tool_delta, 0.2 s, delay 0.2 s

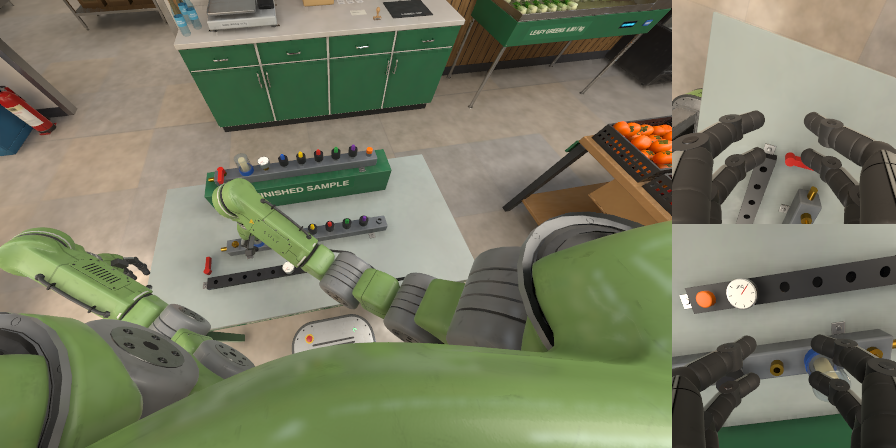R -226 669 288, -1 100 1, -100 -1 -6, 46, tips 19 -31 147, 18 31 146, -18 30 147, -18 -31 147. L -574 660 158, 0 100 0, -46 0 89, 33, tips 18 24 147, 18 -25 147, -18 -24 147, -18 24 147. Base. Head -10 62. Camera 1632, 0 88 47, 100 0 0

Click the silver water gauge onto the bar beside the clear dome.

R545453524501502408500t500501500i500500500m500499500r500500500 L500500500500500500501t500500500i500500500m500500500r500500500 B500500500 E500500
